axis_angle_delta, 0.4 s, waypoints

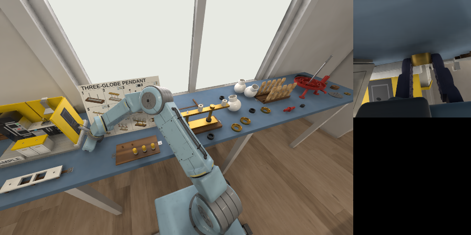R 526 501 876, 11 70 -70, -99 15 0, 26. Base. Camera 18 158 1429, 69 -23 -69, -32 -95 0

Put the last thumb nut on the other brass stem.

position: 0.0 -0.3 0.3; gripper: 0.8
